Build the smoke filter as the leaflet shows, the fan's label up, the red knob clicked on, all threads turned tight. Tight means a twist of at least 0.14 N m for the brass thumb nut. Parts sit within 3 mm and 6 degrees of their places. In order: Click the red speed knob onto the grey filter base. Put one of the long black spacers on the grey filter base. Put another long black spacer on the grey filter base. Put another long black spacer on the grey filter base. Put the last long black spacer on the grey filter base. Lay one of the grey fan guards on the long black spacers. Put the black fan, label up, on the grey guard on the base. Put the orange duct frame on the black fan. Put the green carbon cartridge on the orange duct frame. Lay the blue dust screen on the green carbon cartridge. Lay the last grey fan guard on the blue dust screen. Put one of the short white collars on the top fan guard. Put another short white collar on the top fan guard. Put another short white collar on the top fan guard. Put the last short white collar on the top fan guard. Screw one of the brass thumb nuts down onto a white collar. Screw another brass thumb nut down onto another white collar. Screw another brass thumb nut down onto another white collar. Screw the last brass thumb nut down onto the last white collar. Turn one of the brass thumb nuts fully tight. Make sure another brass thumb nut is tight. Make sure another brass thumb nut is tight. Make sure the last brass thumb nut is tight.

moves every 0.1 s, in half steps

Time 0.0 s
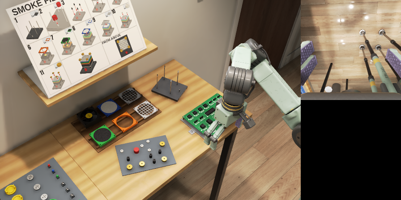C546 R566722431500600500578500563120e596699507

hold
R500494500
R500480500e500482500
R500464500e500464500
R500458500e501456502
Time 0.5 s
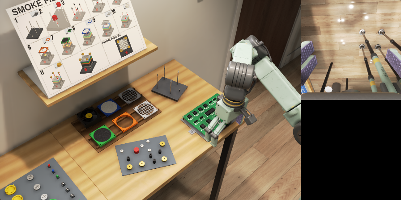C546 R566717431500600500578500563120e596695507

R500466500e499464503
R500478500e498476501
hold
hold
hold
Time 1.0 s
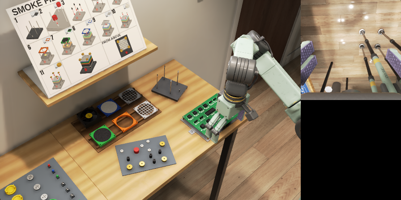C546 R566713431500600500578500563120e596690507

hold
R501514513500504500500
R504530529500508500500
R507550551500514500500
R511562570500520500500
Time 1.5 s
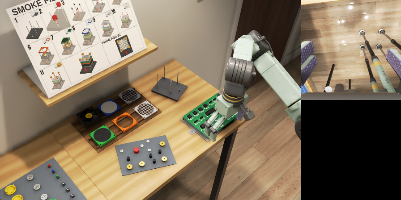C546 R567721438500600500582500557120e599694513

R514566581500524500500
R514558586500524500500e573530566
R513544579500520500500e583510555
R512530571500514500500e574508544
R510516552500508500500
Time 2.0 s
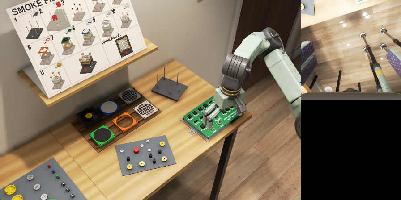C546 R570733458499600499591501542120e617701529

R505506537502506499500
R504502518502504499500
R501500506
hold
hold
B503501500
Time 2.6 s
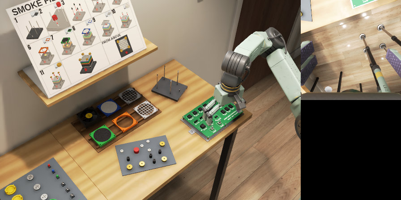C546 R571734462500600500592500539120e621703531

B512504500
B524508500
B537512500
B548515501
B557518501
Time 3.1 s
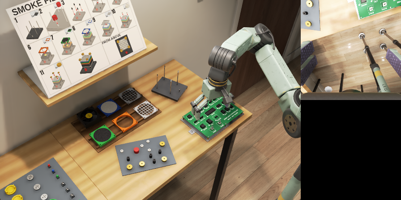C546 R559733470500600500592500540120e608703539

B561520501
B562521500
B561520500
B556518500
B548515501
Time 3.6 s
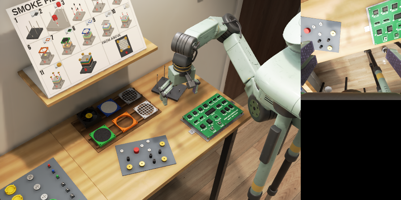C546 R530734488500600500592500540120e580703557

B538512501
B527509500
B514505500
hold
hold
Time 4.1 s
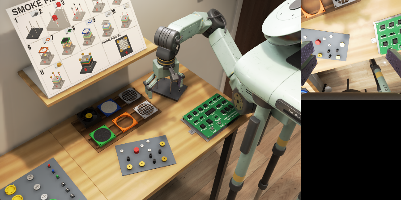C546 R519734495500600500592500540120e569703564

hold
hold
hold
hold
R498514490500502500460
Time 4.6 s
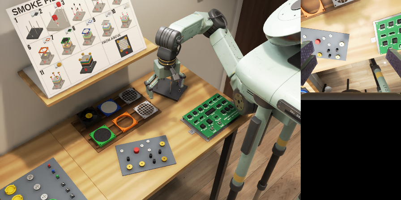C546 R520734495500600500592500540120e569703564

R496532480500504500460
R494554466500508500460
R491572454500510500460
R486582447500512500460
R481584447498514501460
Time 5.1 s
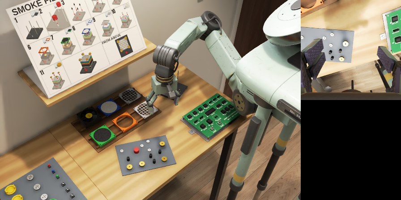C546 R518748485500600501594499533091e562705561

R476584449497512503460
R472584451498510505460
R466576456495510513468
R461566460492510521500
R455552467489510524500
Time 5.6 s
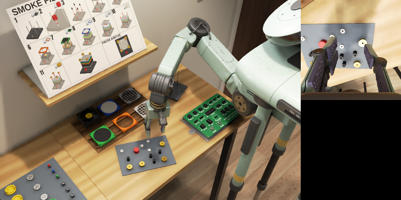C546 R510769473492600498597508523045e552710557

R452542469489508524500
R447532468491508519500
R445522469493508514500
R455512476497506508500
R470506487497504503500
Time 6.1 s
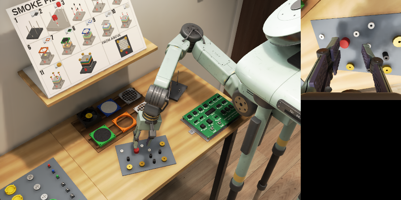C546 R497777465478597493596522516040e545714553

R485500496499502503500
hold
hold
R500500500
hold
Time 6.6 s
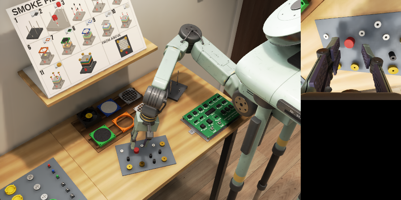C546 R495777465477597493596524515040e544714553

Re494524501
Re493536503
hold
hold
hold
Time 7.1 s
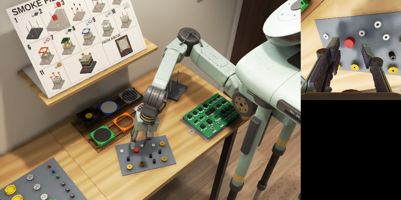C546 R495777465477597492596524515040e543718553

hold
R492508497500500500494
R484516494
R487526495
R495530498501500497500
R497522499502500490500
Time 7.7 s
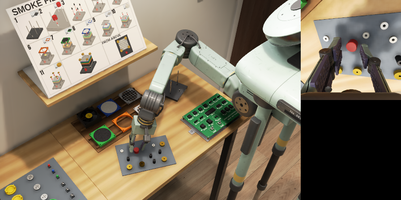C546 R493781464478597493596523515034e541720552

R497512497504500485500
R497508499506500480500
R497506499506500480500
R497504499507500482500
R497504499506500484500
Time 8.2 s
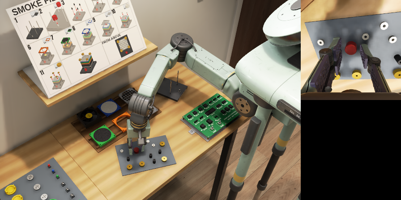C546 R492784463494600498599506516034e536721546

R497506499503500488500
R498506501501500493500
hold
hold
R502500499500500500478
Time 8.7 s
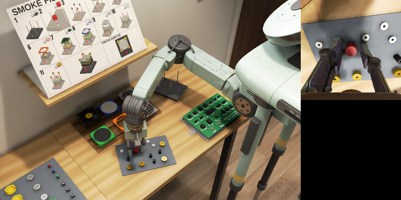C546 R492785463500600499599500516034e534721544

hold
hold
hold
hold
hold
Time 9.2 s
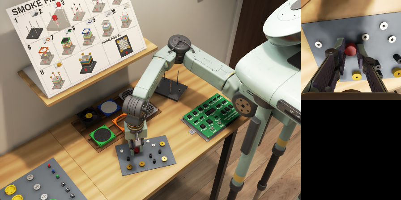C546 R492785463500600499599500516020e534721544

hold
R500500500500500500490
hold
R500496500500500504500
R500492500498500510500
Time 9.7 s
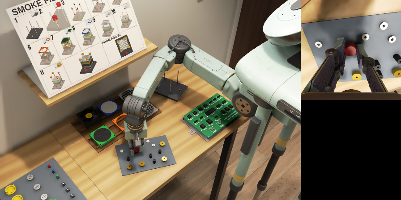C546 R492785463500600499599500516020e534721544

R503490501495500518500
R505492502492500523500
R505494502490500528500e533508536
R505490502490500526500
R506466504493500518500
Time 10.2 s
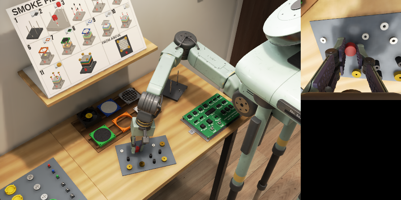C546 R493783464479598493596522515020e541721551

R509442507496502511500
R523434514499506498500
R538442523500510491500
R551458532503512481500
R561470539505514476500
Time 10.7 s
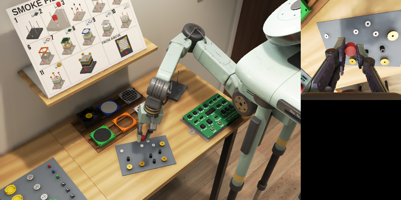C546 R501769468480598493597521509020e548714556

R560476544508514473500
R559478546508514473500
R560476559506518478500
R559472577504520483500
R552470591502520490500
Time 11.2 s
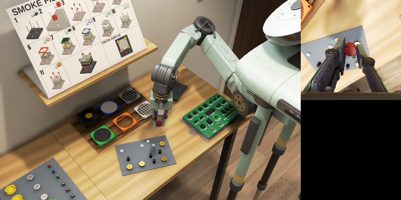C546 R516762483498600499600502494020e560710562

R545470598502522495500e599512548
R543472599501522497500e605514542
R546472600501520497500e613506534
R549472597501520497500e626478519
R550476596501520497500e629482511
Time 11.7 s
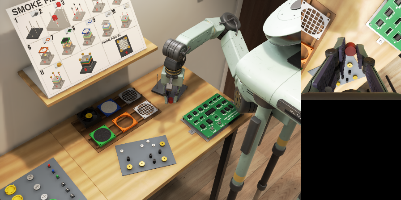C546 R528754508500600499597500476020e590711572

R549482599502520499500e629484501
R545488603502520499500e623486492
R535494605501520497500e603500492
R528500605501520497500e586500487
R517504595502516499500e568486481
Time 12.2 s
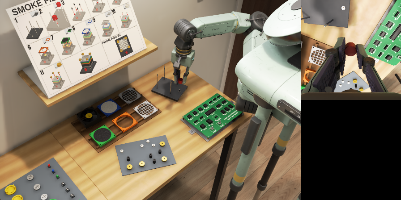C546 R539751535500600499591499459020e619709571

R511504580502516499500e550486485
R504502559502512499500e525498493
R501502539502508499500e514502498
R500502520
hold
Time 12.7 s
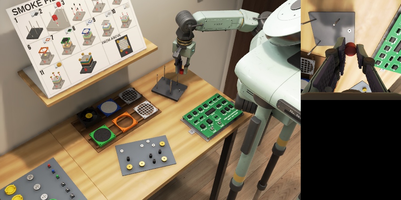C546 R540752549501600500587499450020e626708569

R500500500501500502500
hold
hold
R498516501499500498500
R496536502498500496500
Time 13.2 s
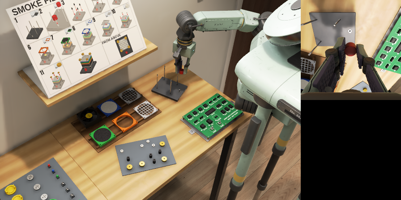C546 R540752549500600500587500450020e627709569

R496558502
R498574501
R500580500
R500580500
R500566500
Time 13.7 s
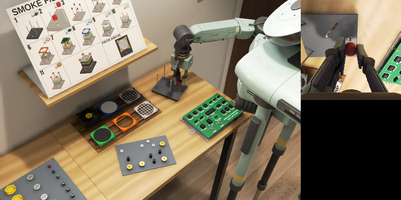C546 R540771549502600499587498450020e626717571

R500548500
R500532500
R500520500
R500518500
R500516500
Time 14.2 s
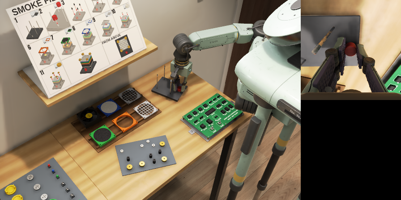C546 R540780549502600499587498450020e626721572

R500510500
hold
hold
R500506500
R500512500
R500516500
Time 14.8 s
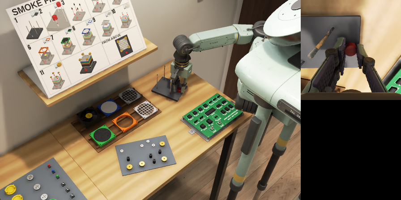C546 R540781549501600500587499450020e626722572

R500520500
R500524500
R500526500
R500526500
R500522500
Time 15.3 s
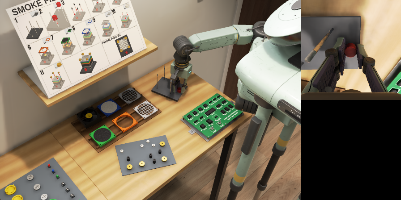C546 R540782549501600500587499450020e626722572

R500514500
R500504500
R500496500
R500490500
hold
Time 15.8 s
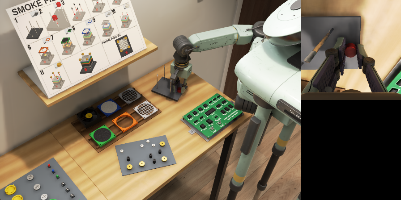C546 R540782549502600499587498450020e627722572

R500490500
hold
hold
R499492498501500502510
R499492498501500502508
hold
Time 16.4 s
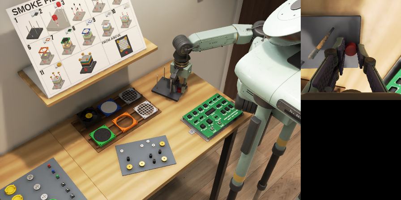C546 R540781549502600499587498450024e626721572

hold
hold
R501492502
R500484500
R500480500
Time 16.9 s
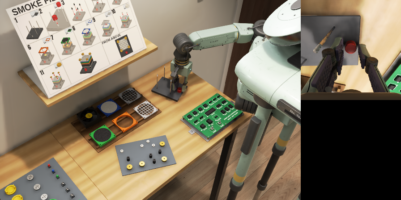C546 R540779549501600499587499450028e627720572

R500484500
R502490499
hold
R500500500
R498500501500500500480
hold
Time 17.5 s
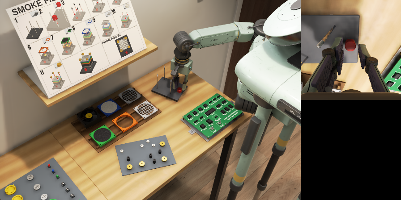C546 R540777549501600499587498450028e627719572

R500500500
hold
hold
hold
R500502500
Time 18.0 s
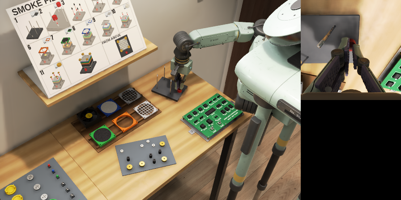C546 R540777549501600499587498450006e627719572

R500506500
R500512500
R500514500
R500512500
R500512500
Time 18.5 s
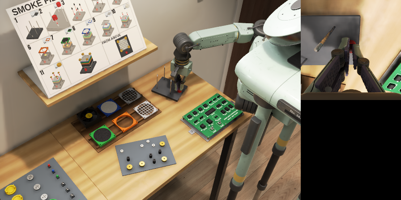C546 R540779549501600500587499450005e627720572

R500518500
R500522500
R500526500
R500528500
R500526500
R500516500
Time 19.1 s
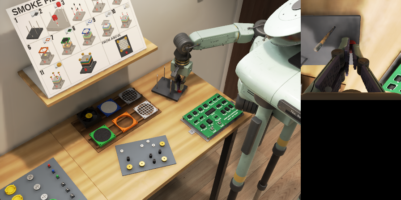C546 R540779549501600500587499450005e627720572

R502506499
R502496499
R502488499499500498522
R500488500
hold
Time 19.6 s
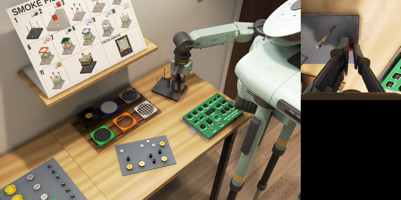C546 R540777549502600499587498450011e626719572

hold
hold
R500498500
R500500500
R500510500
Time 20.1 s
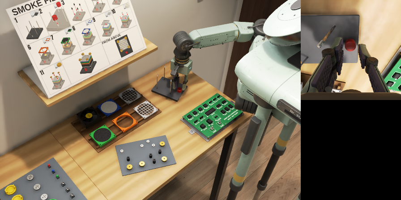C546 R540777549502600499587498450028e626719572

R500520500
R500522500
R500518500
R500510500
R500504500
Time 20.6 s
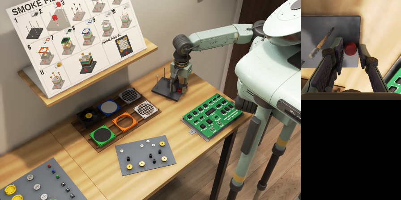C546 R540781549502600499587498450028e626721572

hold
R500500500500500500484
hold
hold
hold
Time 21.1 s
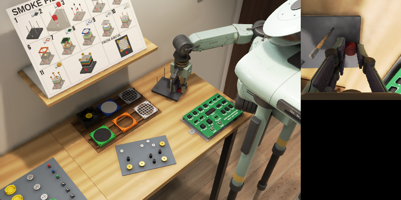C546 R540781549502600499587498450021e626721572

hold
hold
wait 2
R500498500
R500496500500500500490
hold
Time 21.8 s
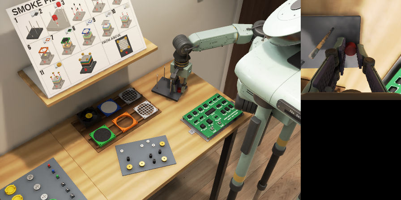C546 R540781549502600499587498450020e626721572

hold
hold
hold
R500496500501500502514
hold
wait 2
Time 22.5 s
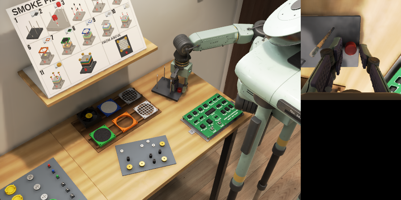C546 R540781549501600500587499450034e627721572

R500502500
hold
R500490500
R500472500
R500444500
R500416500501500502500
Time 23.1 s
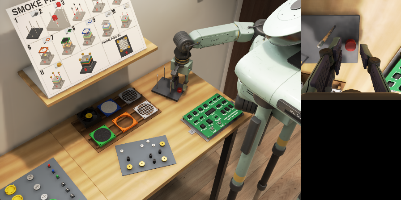C546 R540775549501600500587499450034e627718571

R499402498
R499404494
R494422481500496500489
R490442461500492500500
R482468438499488498500
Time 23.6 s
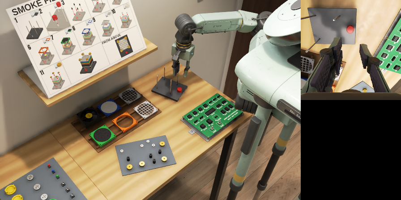C546 R539754546500600500588501452033e625707569

R476486414499484498500
R471496397500480500500
R472500395500478500500
R472500395498480501500
R474502405498484501500e415484495
